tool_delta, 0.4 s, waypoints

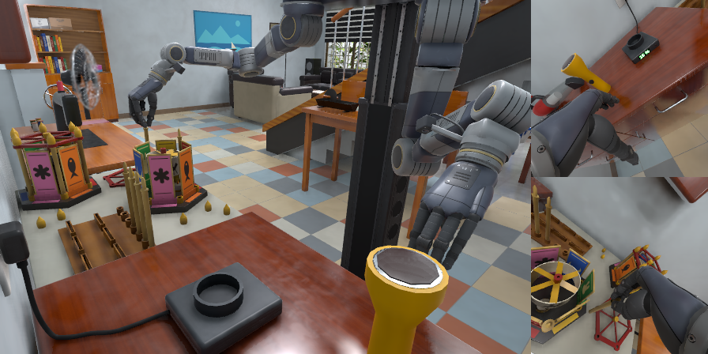R -380 221 1018, -2 100 -2, -77 -3 -63, 0, tips 16 38 125, 24 52 126, 7 52 126, -10 41 62, -21 40 56. L 266 287 432, 0 100 0, 78 0 63, 96, tips 15 12 123, 21 -106 124, 4 -106 125, -13 -107 122, -28 -104 102. Base. Camera 1181, 0 37 93, 100 -1 0

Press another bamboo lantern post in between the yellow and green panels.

R527500502500502500500t500505498i499497499m500497498r500500500l501500501 L500500500500500500500 B500500500
